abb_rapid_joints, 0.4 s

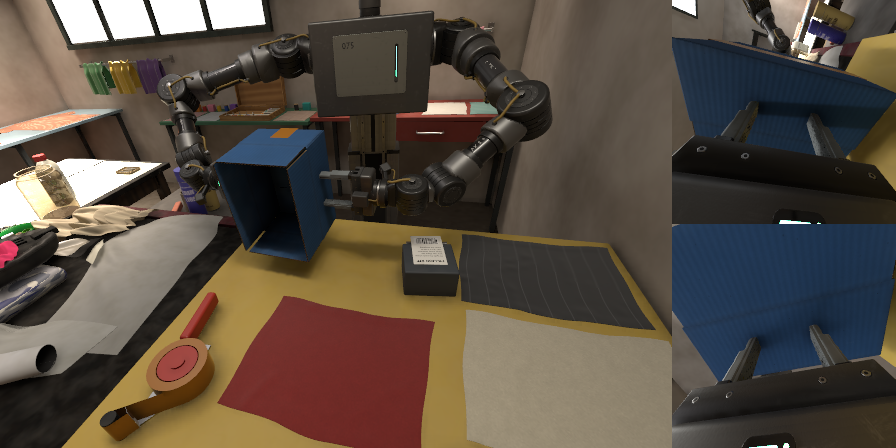R joints 54 75 -100 102 21 50 -23, 438 -309 1011, 26 96 0, -7 2 -100, 70. L joints 73 17 -118 84 25 34 -10, 488 -103 1012, -19 -98 -1, -8 2 -100, 69. Torso joints 794. Base. Camera 1183 31 1366, -83 -14 -54, -12 99 -8
T_ROB_R: MoveAbsJ [53.9,75.4,-100.2,102.2,21.4,50.5,-23.2], vmax, fine, tool0;
T_ROB_R: g_MoveTo 69.8;
T_ROB_L: MoveAbsJ [73.5,17.4,-117.9,83.5,25.4,33.8,-10.5], vmax, fine, tool0;
T_ROB_L: g_MoveTo 69.5;
Set_torso [793.8];
Set_base [0.0,0.0,0.0];

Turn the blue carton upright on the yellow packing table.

T_ROB_R: MoveAbsJ [55.6,73.8,-100.5,99.8,19.4,54.1,-27.8], vmax, fine, tool0;
T_ROB_L: MoveAbsJ [73.1,16.7,-118.4,83.0,26.7,34.4,-14.6], vmax, fine, tool0;
T_ROB_L: g_MoveTo 69.6;
